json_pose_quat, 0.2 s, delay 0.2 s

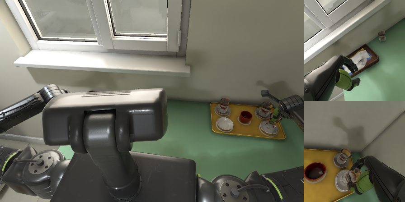R 546 -546 94, 4 5 -100, 79 -61 0, 37, tips 15 20 124, 24 71 125, 7 72 125, -10 43 56, -22 42 51. L 409 316 181, 2 -12 -99, -100 5 -2, 21, tips 15 -29 124, 23 -65 126, 7 -65 125, -10 -40 66, -21 -39 60. Base. Camera -108 -97 819, 68 16 -71, 17 -98 -5
{"right": {"position": [0.546, -0.546, 0.094], "rotation": [0.015, -0.898, -0.439, -0.029], "gripper": 0.037, "thumb": [0.015, 0.020, 0.124], "index": [0.024, 0.071, 0.125], "middle": [0.007, 0.072, 0.125], "ring": [-0.010, 0.043, 0.056], "little": [-0.022, 0.042, 0.051]}, "left": {"position": [0.409, 0.316, 0.181], "rotation": [0.037, 0.686, -0.725, 0.050], "gripper": 0.021, "thumb": [0.015, -0.029, 0.124], "index": [0.023, -0.065, 0.126], "middle": [0.007, -0.065, 0.125], "ring": [-0.010, -0.040, 0.066], "little": [-0.021, -0.039, 0.060]}, "base": [0.000, 0.000, 0.000]}

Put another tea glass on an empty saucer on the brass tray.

{"right": {"position": [0.546, -0.547, 0.080], "gripper": 0.022, "thumb": [0.016, 0.028, 0.123], "index": [0.024, 0.067, 0.124], "middle": [0.006, 0.069, 0.124], "ring": [-0.010, 0.043, 0.055], "little": [-0.021, 0.041, 0.051]}, "left": {"thumb": [0.015, -0.028, 0.124], "middle": [0.007, -0.065, 0.126], "little": [-0.021, -0.039, 0.059]}}
